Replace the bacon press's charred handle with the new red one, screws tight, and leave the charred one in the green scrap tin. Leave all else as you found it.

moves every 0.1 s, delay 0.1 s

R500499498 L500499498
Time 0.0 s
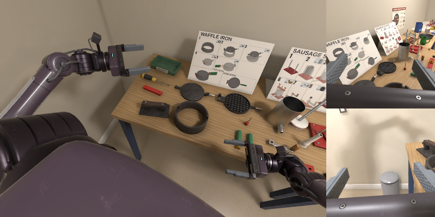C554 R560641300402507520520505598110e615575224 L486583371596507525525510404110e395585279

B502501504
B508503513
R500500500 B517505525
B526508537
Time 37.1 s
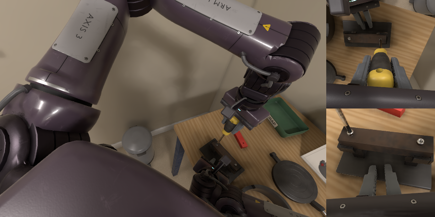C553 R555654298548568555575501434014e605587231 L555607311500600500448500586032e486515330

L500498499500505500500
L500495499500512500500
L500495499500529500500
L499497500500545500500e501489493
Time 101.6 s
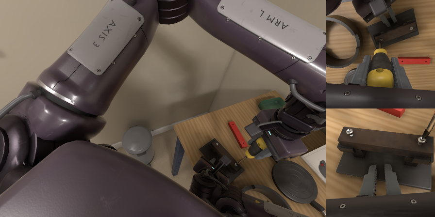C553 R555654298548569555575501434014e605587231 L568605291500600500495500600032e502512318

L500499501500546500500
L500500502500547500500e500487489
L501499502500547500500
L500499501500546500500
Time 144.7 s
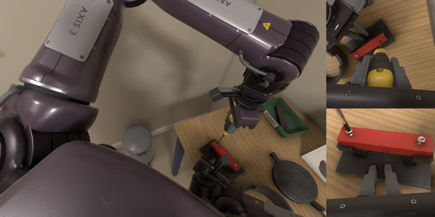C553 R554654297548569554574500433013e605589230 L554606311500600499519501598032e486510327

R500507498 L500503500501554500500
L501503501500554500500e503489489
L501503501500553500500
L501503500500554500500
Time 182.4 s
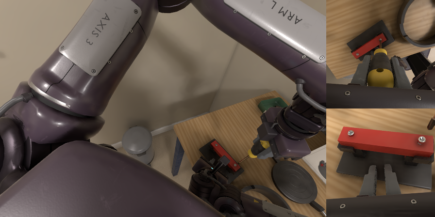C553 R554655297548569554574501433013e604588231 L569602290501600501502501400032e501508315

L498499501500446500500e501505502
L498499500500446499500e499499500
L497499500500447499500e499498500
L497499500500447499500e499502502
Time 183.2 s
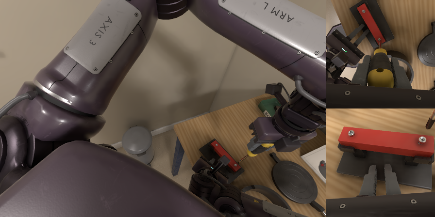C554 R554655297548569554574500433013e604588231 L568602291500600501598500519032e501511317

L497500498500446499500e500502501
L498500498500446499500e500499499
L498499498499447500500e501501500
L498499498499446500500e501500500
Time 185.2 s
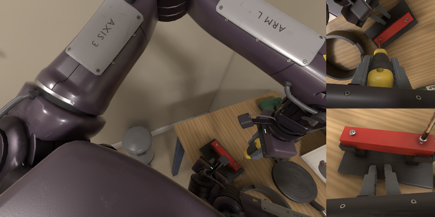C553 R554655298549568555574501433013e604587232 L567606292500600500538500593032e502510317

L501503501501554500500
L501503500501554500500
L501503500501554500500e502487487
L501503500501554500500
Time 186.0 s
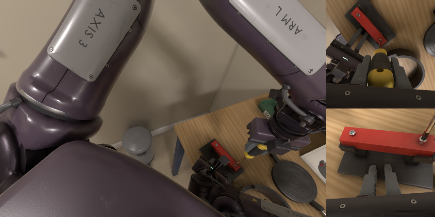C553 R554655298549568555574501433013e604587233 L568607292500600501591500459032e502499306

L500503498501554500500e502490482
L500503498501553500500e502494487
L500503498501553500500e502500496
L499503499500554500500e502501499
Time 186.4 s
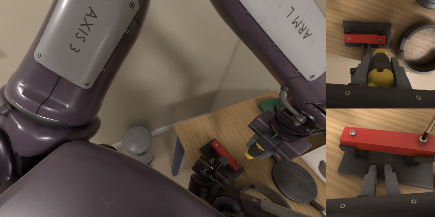C553 R554655298549568555574501433013e604587233 L569606291500600501543501410032e502495301

L499503499500554500500e501501500
L498503499500554500500e501502502
L498503499501553500500e501503502
L498503499501553500500e502501499
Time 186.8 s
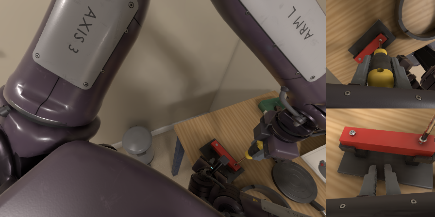C553 R554655298549568555574501433013e604588232 L568606291501600501455501411032e502495301

L498503499501554501500e502500498
L498503500500554501500e501501500
L498503500500553500500e501501500
L497503501500553500500e501500500
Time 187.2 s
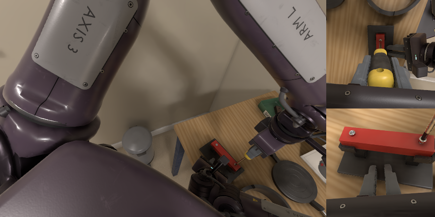C553 R554655298549568555574501433013e604587233 L568606290500600500404500471032e502495300

L498503501501550500500
L498503500501532500500
L499503500
hold
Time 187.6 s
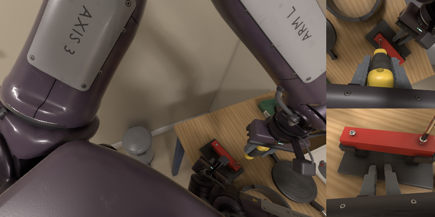C553 R554655298549568555574501433013e604587233 L567607290501600501404500527032e501493298

hold
L499499500500497500500
L500496499500490500500
L500495499500472500500
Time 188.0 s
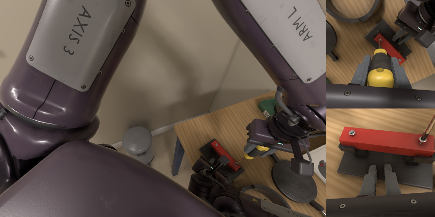C553 R554655298549568555574501433013e604587232 L567607290500600501403500526032e501493298

L501497499500454499500
L501499500500447499500
L500500501500446499500
L501500501500446499500
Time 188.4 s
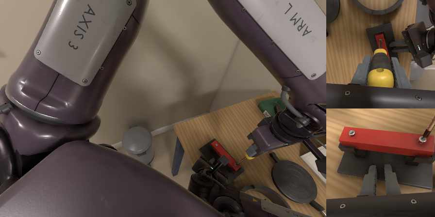C553 R554655298549568555574501433013e604587232 L568605290500600501409501458032e501498305

L501499501499446499500
L500499501499446499500
L499500501500446500500
L500500502500445500500
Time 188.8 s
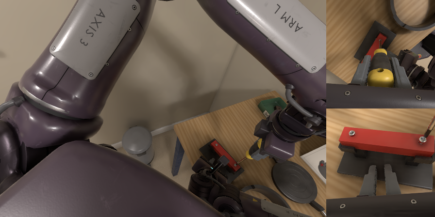C553 R554655298549568555574501433013e604587232 L568605290501600500460501408032e501503311

L500500502500445499500
L499499502500446499500e501513510
L498499502500446500500
L498500501500446500500
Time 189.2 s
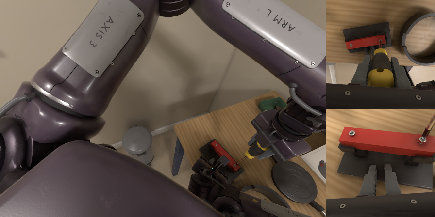C553 R554655298549568555574501433013e604587232 L568605291501600501541501409032e502509316

L498500501500446499500e500511507
L498500501500446499500e498503503
L497499500499445499500e499501502
L497499499499445499500e499500501
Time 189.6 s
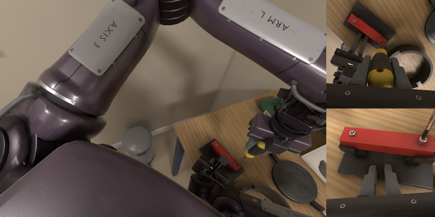C553 R554654298549568555574501433013e604587232 L568605292501600501595500468032e502513318

L497500500500446500500e499499500
L497500500500446500500e500501500
L498499499500446499500e500500500
L498500498499446499500e500501501
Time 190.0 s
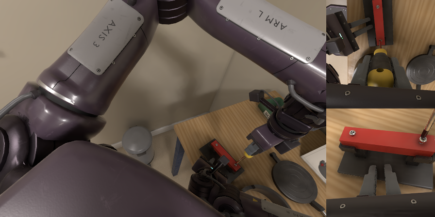C553 R554654298549568555574501433013e604587232 L567605292500600501587499549032e502513319

L498500499499448499500
L499503499499460500500
L499506500500478500500
L500504500500510500500
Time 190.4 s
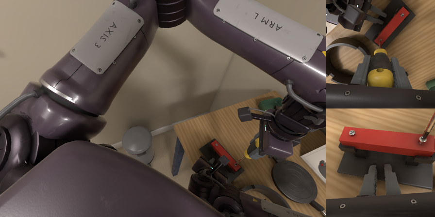C553 R554655298549568555574501433013e604587232 L567606291501600501528499596032e502516321

L500503501500538500500
L500503501500551500500
L501503500501553500500
L501503500501554501500
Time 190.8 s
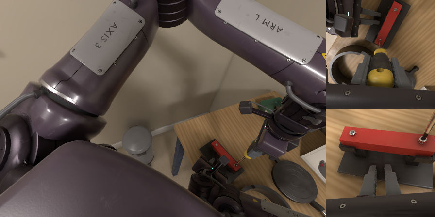C553 R554655298549568555574501433013e604587232 L567606292501600500574499567032e502513319

L501503500500554501500e501487489
L501503500500554500500
L500503499500554500500
L500503499501553500500
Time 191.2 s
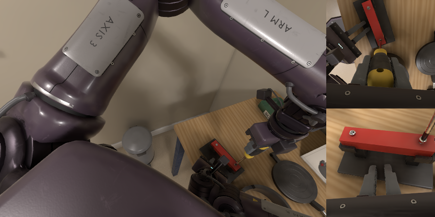C553 R554654298549568555574501433013e604587232 L568606292500600501600500494032e502507314

L500503499500553500500e501487487
L500503499500554500500
L500503498501554500500
L500503498501554500500
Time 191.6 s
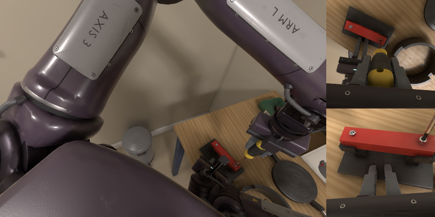C553 R554655298549568555574501433013e604587232 L568606291500600500573500432032e502503310

L500503499500554501500e501488484
L499503499500554500500
L499503499500554500500
L499503499501554500500e501495490
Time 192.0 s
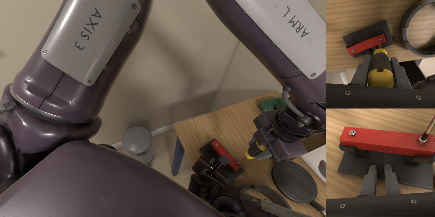C553 R554655298549568555574501433013e604587232 L569606291500600501502501400032e502497303

L498503499501553500500
L498503499500553500500e501498497
L498503499500554500500e501502503
L498503500500554500500e501502502
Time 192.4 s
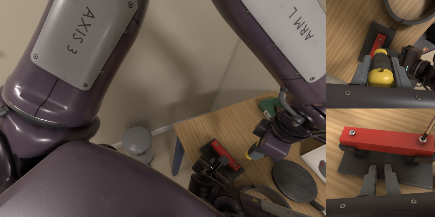C553 R554655298549568555574501433013e604588233 L568607290500600501423501436032e502495300

L498503500500554500500e500502503
L498503500500554500500e500501500
L498503500500550500500e500500500
L498503500500531500500
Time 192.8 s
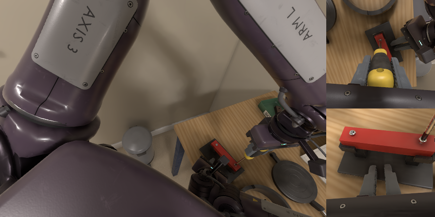C553 R554654298549568555574501433013e604587232 L568606290500600501400500500032e502495300

L499503500500512500500
hold
hold
L499499500500497499500
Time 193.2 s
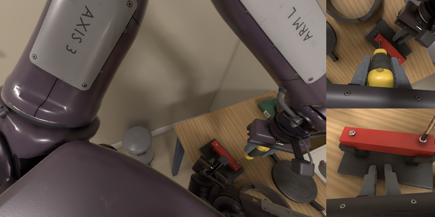C553 R554655298549568555574501433013e604587232 L567607290500600501404500528032e502494299

L499496500500490499500
L500496500500472500500
L500498499500455500500
L500499500500447499500
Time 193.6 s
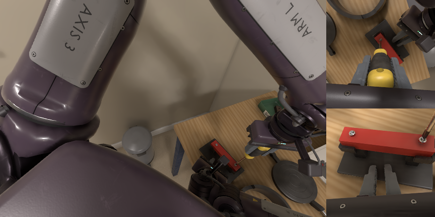C553 R554655298549568555574501433013e604587232 L567606290500600501400500507032e501495301

L501499501500446499500
L501499501500446499500
L501500501500446499500
L500500501499446499500
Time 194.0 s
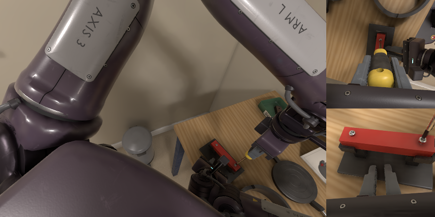C553 R554655298549568555574501433013e604587232 L568605290501600501434501425032e502502310

L500500501499446499500
L499499501500446500500
L499500502500445500500
L499500502500445499500e501513509
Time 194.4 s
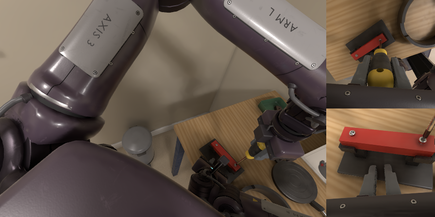C553 R554655298549568555574501433013e604587232 L568605290500600501500501400032e502507314

L498500501500446499500
L498499501500446500500
L498499501500446500500e500505504
L498500501500446499500e499502502
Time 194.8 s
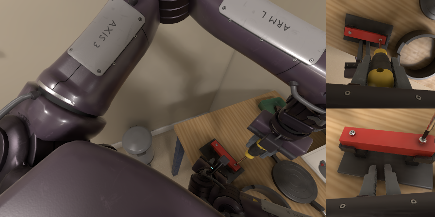C553 R554654298549568555574501433013e604587232 L568605291500600501581500441032e502513319

L497500500500445499500e499500501
L497500500499445500500e499500501
L497499500499446500500e499498500
L498500500500446499500e499501501
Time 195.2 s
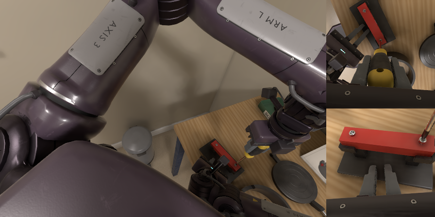C553 R554655298549568555574501433013e604587232 L567605292500600501600500510032e502513319

L498500499500446499500e499500501
L498499498499445500500e500498499
L498499499499448500500e500500500
L498503499500461500500
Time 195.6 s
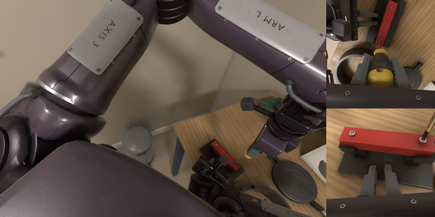C553 R554655298549568555574501433013e604587232 L567605291500600501560499580032e501513319

L499506499500479499500
L500505500500509500500
L500503501500538501500e501491493
L500503501500551501500
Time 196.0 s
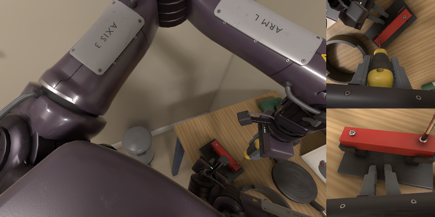C553 R554655298549568555574501433013e604587232 L567606291501600501543499591032e502513319

L500503501501553500500
L501503500501554500500
L501503500500554501500
L501503500500553501500
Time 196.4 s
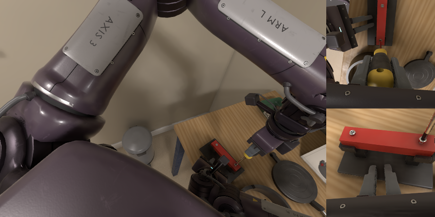C553 R554654298549568555574501433013e604587232 L568606292500600501594499533032e502508315

L500503500500553500500
L500503499500554500500
L500503499501554500500e502487485
L500503499501554500500
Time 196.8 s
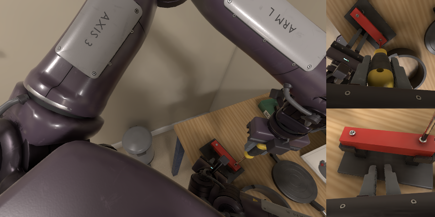C553 R554654298549568555574501433013e604587232 L568606292500600500594500465032e502504312

L500503499500554500500
L500503499500554501500e502489483
L500503498500553500500
L499503498501553500500
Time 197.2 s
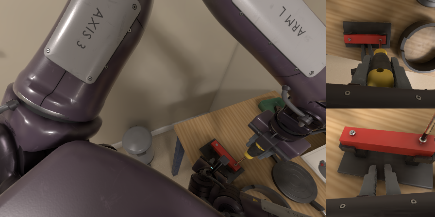C553 R554655298549568555574501433013e604587232 L569607291500600500540500409032e502498305

L499503498501554500500e502495491
L499503499500554500500e501499498
L498503499500554501500e501500499
L498503499500554500500e500501500
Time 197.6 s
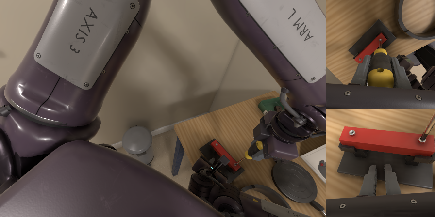C553 R554655298549568555574501433013e604587233 L568607291500600501463501407032e502495301

L498503500500554500500e500502502
L498503500500553501500e501500500
L498503500500553501500e501500500
L497503500500554500500e500500501
